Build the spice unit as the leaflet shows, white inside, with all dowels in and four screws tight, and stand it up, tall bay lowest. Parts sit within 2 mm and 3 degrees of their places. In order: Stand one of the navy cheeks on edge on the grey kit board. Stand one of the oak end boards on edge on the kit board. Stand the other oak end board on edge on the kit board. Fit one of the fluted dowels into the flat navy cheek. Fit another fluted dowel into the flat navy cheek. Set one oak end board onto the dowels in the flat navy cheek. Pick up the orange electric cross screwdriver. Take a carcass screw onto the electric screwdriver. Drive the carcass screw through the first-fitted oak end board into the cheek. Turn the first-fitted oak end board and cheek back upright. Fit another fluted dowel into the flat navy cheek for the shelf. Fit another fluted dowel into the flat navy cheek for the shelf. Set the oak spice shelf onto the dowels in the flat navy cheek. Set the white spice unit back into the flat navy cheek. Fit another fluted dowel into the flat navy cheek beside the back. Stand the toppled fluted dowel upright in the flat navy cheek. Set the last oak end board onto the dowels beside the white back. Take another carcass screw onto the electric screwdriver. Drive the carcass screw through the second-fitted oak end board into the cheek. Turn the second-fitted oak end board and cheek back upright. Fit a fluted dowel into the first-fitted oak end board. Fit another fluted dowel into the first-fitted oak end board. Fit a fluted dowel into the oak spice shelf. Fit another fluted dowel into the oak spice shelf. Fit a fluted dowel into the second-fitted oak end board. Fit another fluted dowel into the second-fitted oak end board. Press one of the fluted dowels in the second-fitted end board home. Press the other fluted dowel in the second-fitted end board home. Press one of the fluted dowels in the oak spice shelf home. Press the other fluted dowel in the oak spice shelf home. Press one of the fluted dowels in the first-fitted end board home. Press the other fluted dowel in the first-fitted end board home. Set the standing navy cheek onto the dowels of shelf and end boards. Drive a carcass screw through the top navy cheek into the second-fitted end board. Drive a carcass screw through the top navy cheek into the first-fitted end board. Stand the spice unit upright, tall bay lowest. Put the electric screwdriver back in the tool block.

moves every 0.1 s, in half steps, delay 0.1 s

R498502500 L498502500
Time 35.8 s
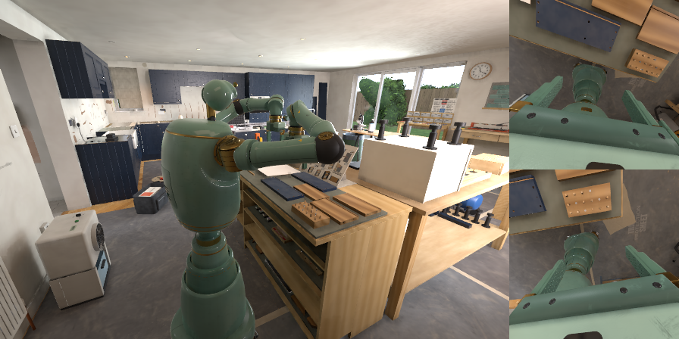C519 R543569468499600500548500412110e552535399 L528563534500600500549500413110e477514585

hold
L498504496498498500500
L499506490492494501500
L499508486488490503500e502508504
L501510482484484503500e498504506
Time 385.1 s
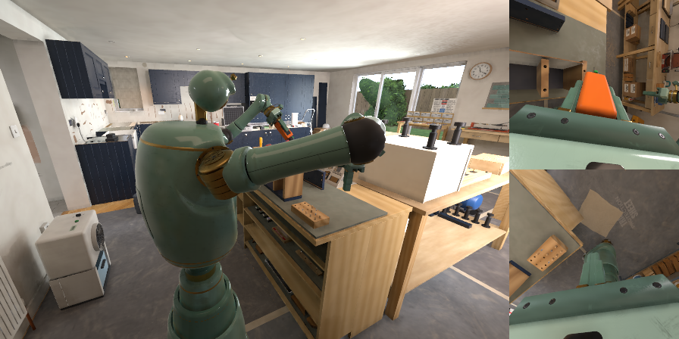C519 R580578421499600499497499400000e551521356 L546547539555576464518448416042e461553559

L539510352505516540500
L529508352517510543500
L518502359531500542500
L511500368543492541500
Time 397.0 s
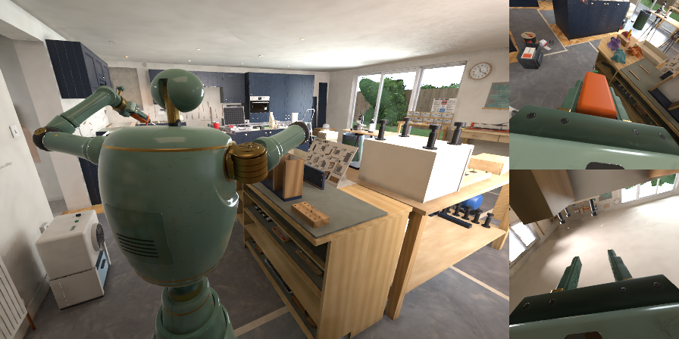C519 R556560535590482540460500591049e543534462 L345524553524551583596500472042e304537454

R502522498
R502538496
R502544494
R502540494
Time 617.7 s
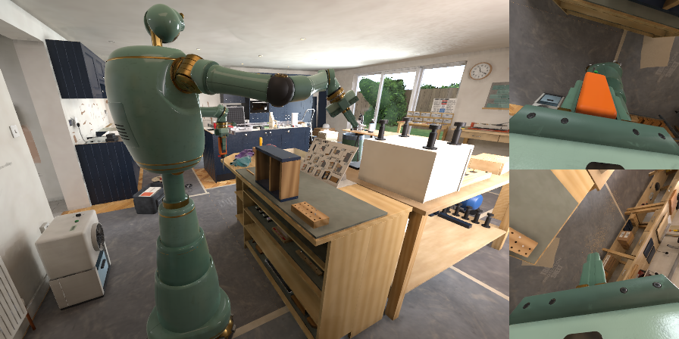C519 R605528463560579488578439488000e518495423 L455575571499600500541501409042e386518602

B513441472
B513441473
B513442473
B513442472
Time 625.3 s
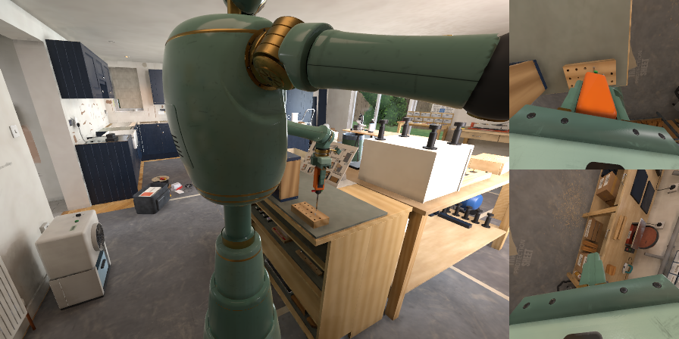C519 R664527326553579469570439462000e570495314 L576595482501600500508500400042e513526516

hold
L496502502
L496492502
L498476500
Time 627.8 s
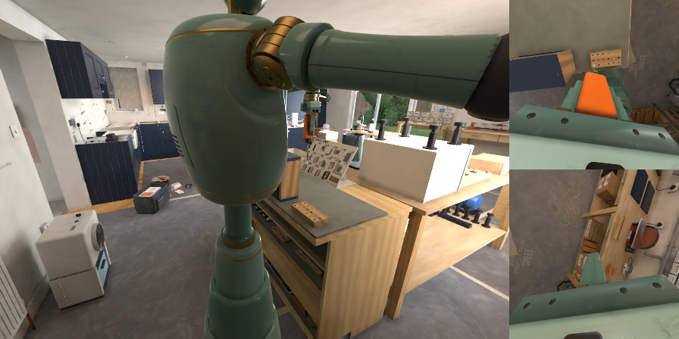C519 R664528326553579469570439462000e570495314 L564535503501600500508500400042e504492543

L461452567
L461470563
L464486560
L466496560
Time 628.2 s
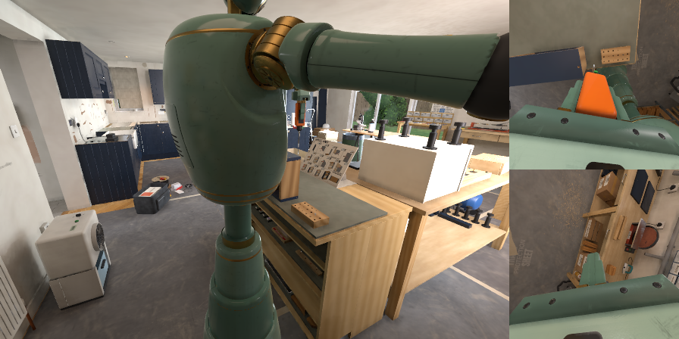C519 R664528326553579469570439462000e570495314 L555525517501600500508500400042e492484550

L468506552
L475510540
L484510523
L493510510
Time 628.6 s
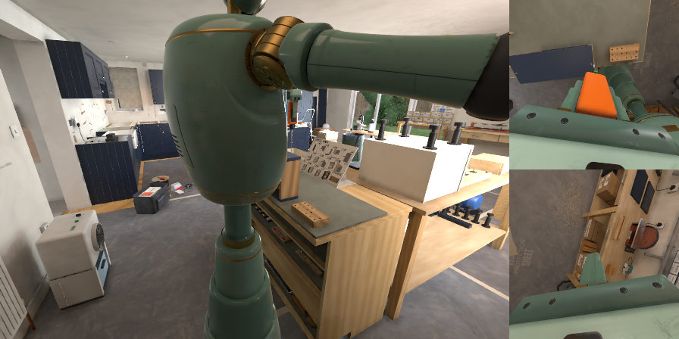C519 R664528326553579469570439462000e570495314 L549525529500600500508500400042e482485553

L498506502
Le500506500
hold
hold
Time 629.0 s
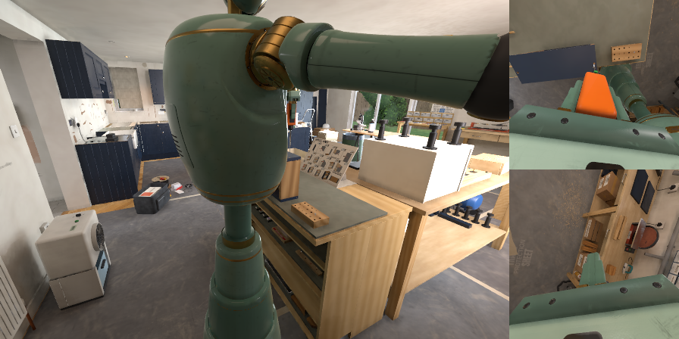C519 R664528326553579469570439462000e570495314 L548526530500600500508500400042e481486553

L500504500
L500510498
L498514498
L498516498
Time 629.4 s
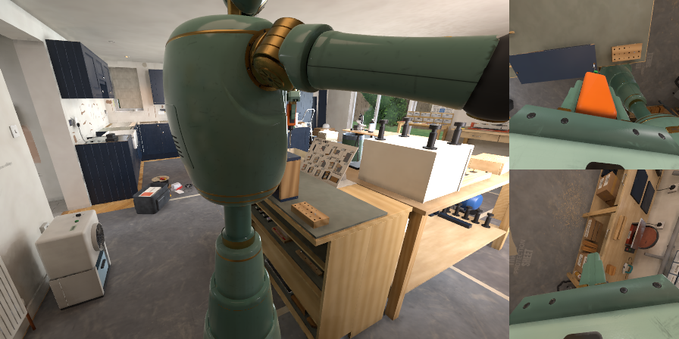C519 R664528326553579469570439462000e570495314 L548527530500600500508500400042e481487553

L498516500
L500514500
L500510498
L498508498
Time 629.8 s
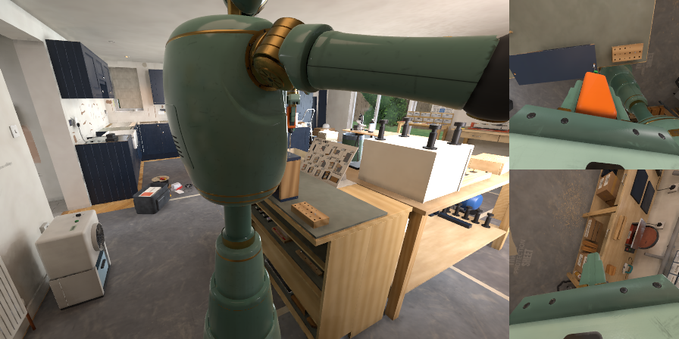C519 R664528326553579469570439462000e570495314 L548530530500600500508500400042e481488553

hold
hold
hold
hold
L500504502
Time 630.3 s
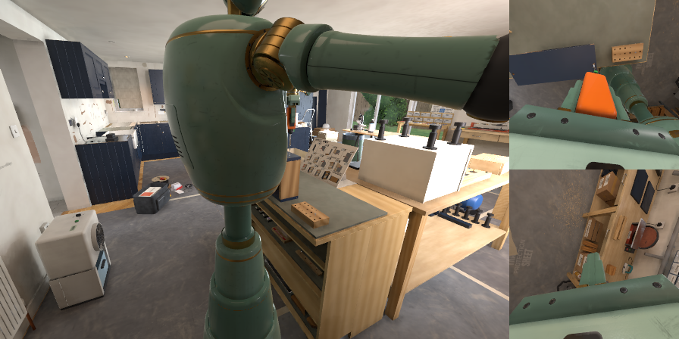C519 R664528326553579469570439462000e570495314 L548531530500600500508500400042e481489553

L500506502
L498508500
L498508498
L498508498
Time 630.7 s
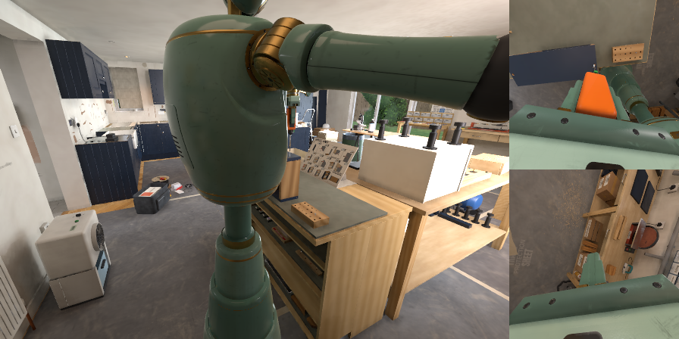C519 R664528326553579469570439462000e570495314 L548532530500600500508500400042e480489553

L498508500
L498508500
L500510500
L500512500
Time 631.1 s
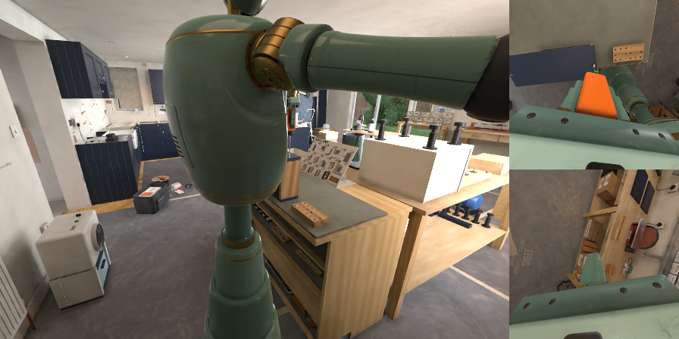C519 R664528326553579469570439462000e570495314 L548533530500600500508500400042e480490553

L498512500
L498512498
L498512498
L500512500
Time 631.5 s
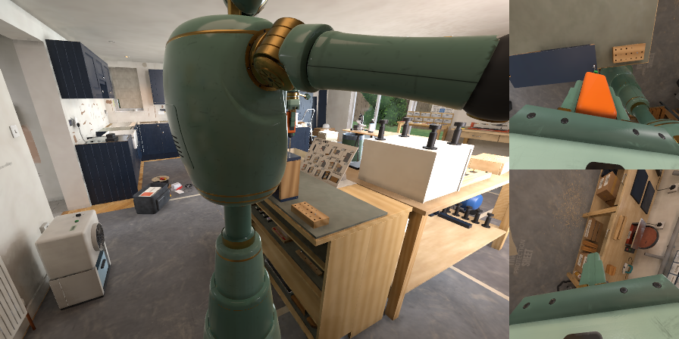C519 R664528326553579469570439462000e570495314 L548536530500600500508500400042e480491553

L500512500
L498514500
L498514500
R498502500 L498500500
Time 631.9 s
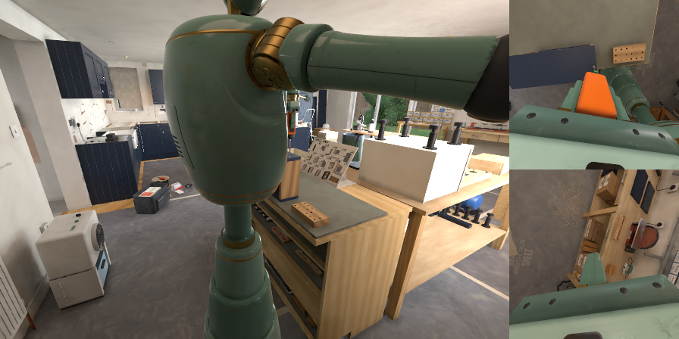C519 R664528326553579469570439462000e570495314 L548538530500600500508500400042e480492553

hold
hold
hold
hold
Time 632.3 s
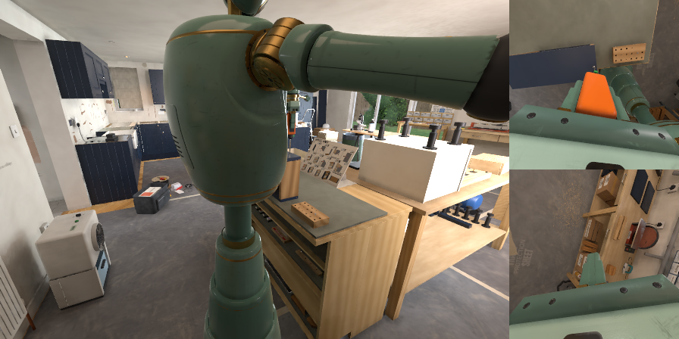C519 R664528326553579469570439463000e570495314 L548538530500600500508500400042e480492553

hold
hold
L500506500
L500512500
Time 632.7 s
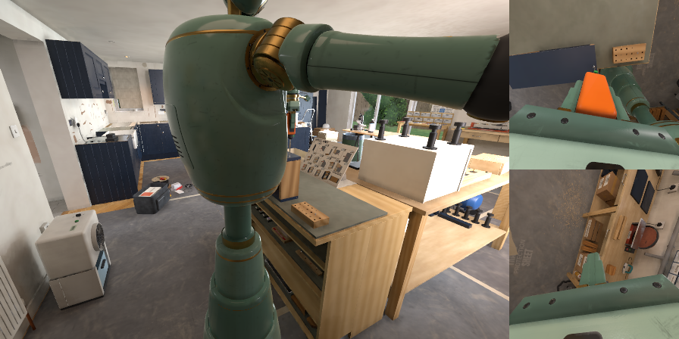C519 R664527326553579469570439462000e570495314 L548538530500600500508500400042e480492553

L498516500
L498520500
L498524502
L500526502500502500500
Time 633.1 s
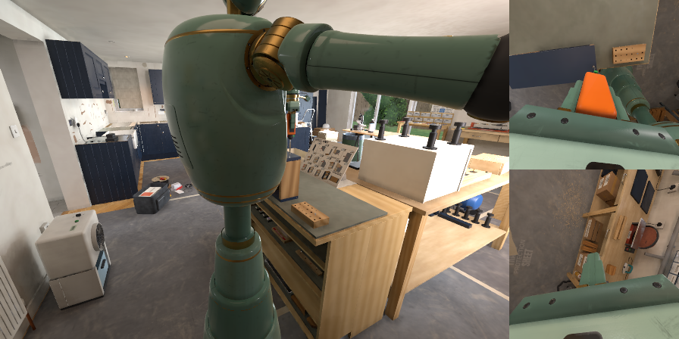C519 R664527325553579469569439462000e570495314 L548538530501600500509500400042e480493553

hold
L498526502
hold
L500526502
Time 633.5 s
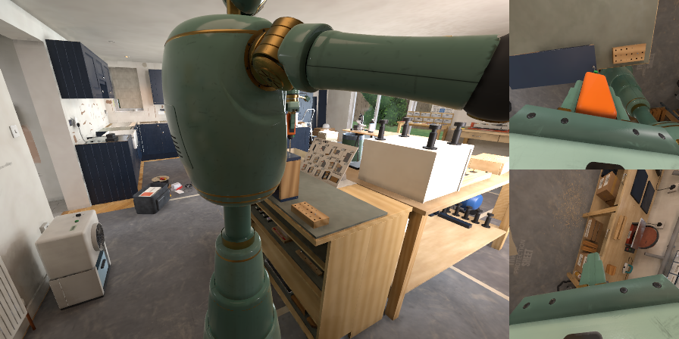C519 R664528325553579469570439462000e570495314 L548538530501600500508500400042e480493553

hold
L500526502
hold
hold
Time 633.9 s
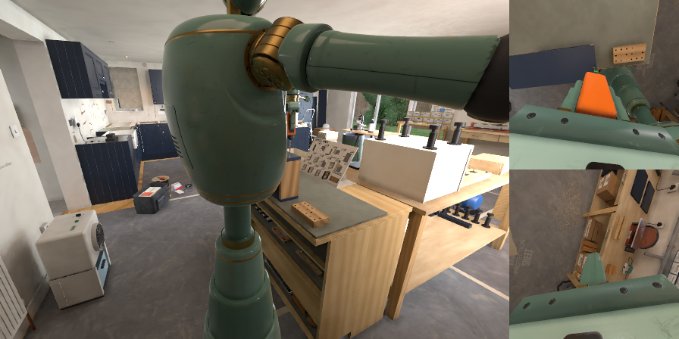C519 R664527325553579469570439462000e570495314 L548539529501600500508500400042e480493553

L500526504
hold
L500526502
hold
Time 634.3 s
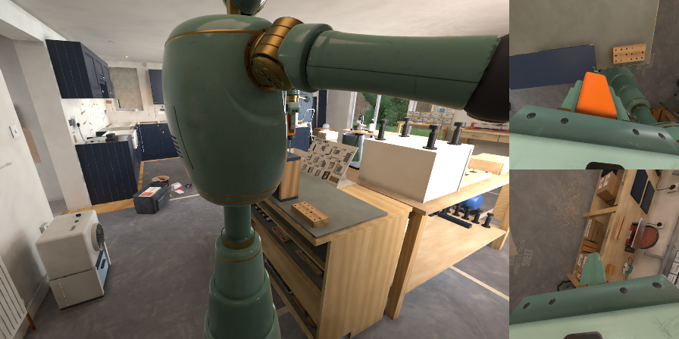C519 R664527325553579469569439462000e570495314 L548539530501600500508500400042e480493553

hold
L500526502
hold
L500526502
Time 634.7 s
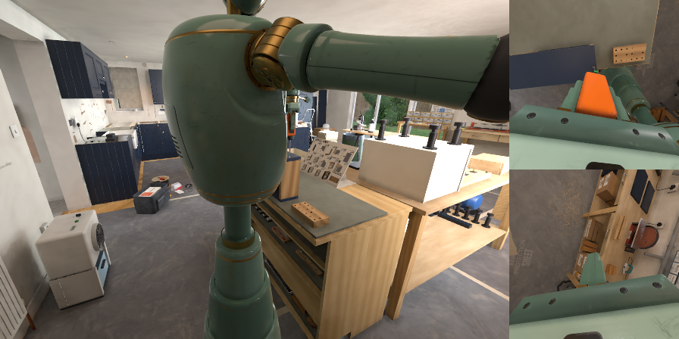C519 R664527325553579469569439462000e570495314 L548539530501600500509500400042e480493553

hold
L500526504
hold
L500526502
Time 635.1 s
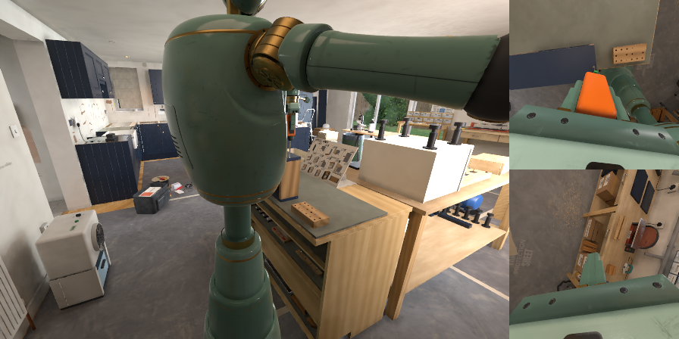C519 R664527325553579469569439462000e570495314 L548540530501600500509500400042e480494553

L500526502
L500526502
hold
L500526502
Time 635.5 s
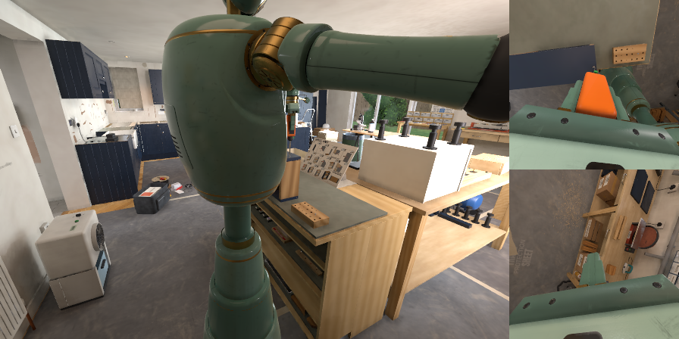C519 R664527325553579469569439462000e570495314 L548540530501600500509500400042e480494553

L500526502
L500526502
L500526502
L500526502
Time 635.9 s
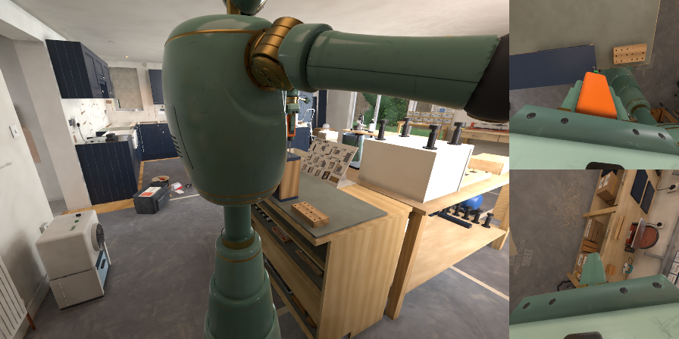C519 R664527325553579469569439462000e570495314 L548540530501600500509500400042e480494553

L500526502
L500526502
L500526502
L500526504
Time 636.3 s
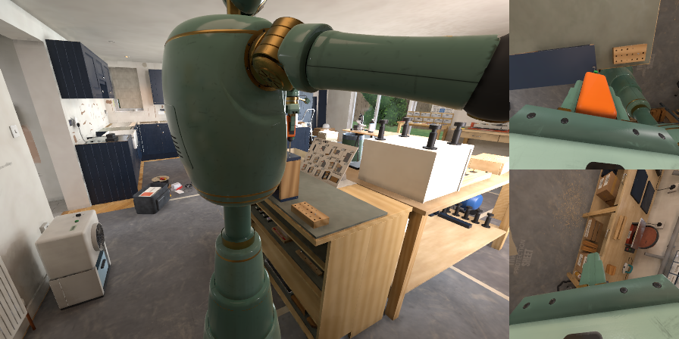C519 R664527325553579469569439462000e570495314 L548541530501600500509500400042e480494553

L500526504
L500526502
L500526502
L500526502
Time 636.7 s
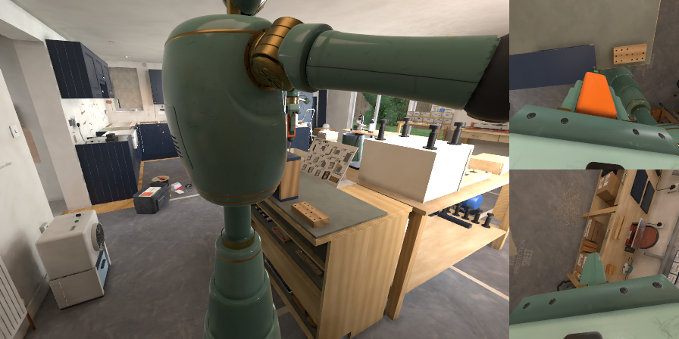C519 R664527325553579469569439462000e570495314 L548541530501600500509500400042e480494553

hold
L500526502
L500526502
hold
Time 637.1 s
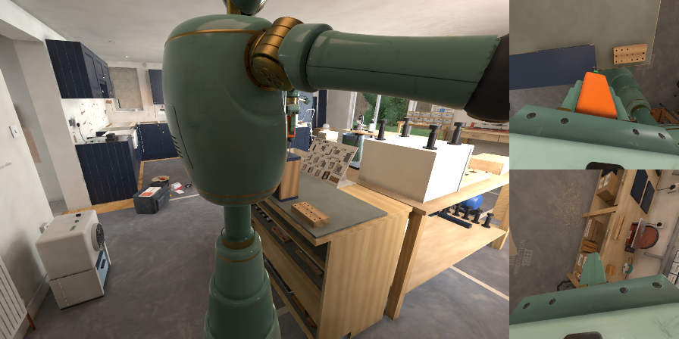C519 R664527325553579469569439462000e570495314 L548541530501600500509500400042e480494553

L500526502
hold
L500528502
hold
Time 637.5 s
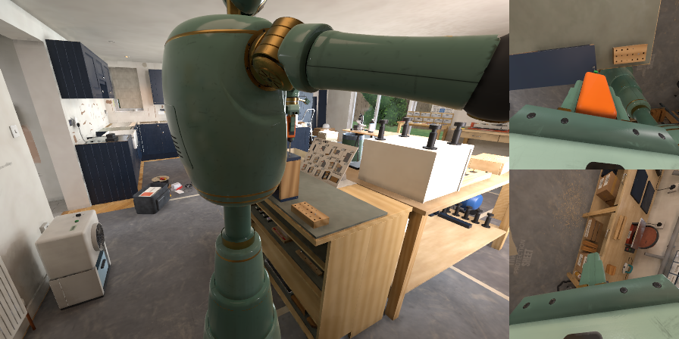C519 R664527325553579469569439462000e570495314 L548542530501600500509500400042e479494553

hold
hold
hold
hold
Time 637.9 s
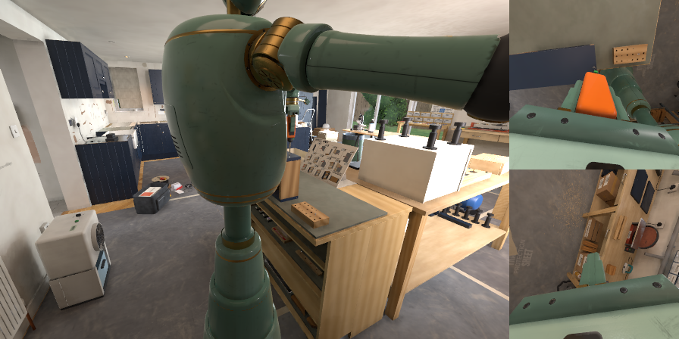C519 R664527325553579469569439462000e570495314 L548542530501600500509500400042e479495553

L500526502
hold
L500526504
hold
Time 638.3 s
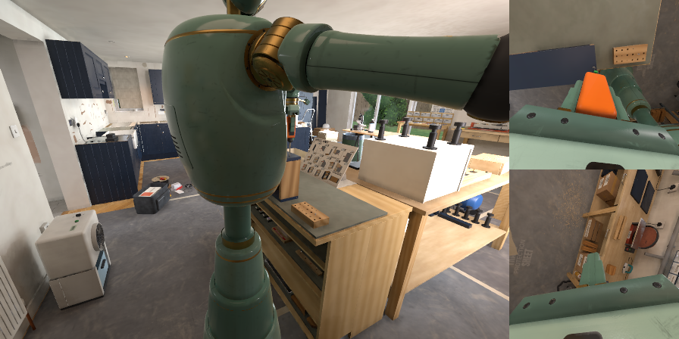C519 R664527325553579469569439462000e570495314 L548542530501600500509500400042e479495553

L500528502
hold
hold
hold
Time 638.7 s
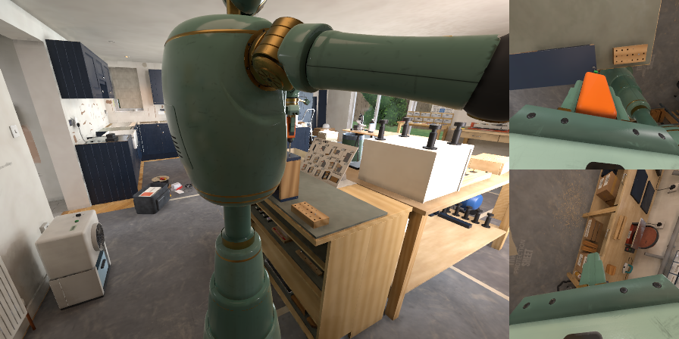C519 R664527325553579469569439462000e570495314 L548542530501600500510500400042e479495553

hold
hold
hold
hold
